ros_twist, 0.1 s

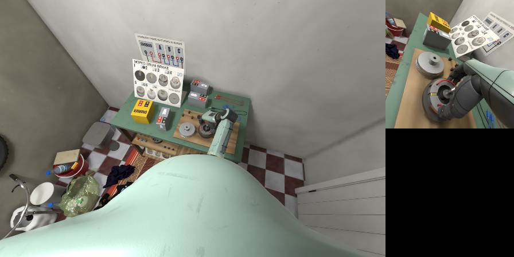R 617 -60 87, 0 -2 -100, 71 71 -1, 74, tips 19 9 149, 31 102 150, 8 102 150, -13 51 67. Camera 96 5 928, 51 3 -86, 7 -100 0

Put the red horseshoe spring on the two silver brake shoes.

twist: {linear: {x: 0.000, y: 0.000, z: 0.000}, angular: {x: 0.00, y: 0.00, z: 0.00}}
gripper: {position: 0.059}
thumb: {thumb_x: 0.001, thumb_y: -0.057, thumb_z: 0.001}
index: {index_x: 0.007, index_y: 0.032, index_z: 0.000}
middle: {middle_x: 0.000, middle_y: 0.028, middle_z: 0.008}
ring: {ring_x: 0.000, ring_y: 0.000, ring_z: 0.000}
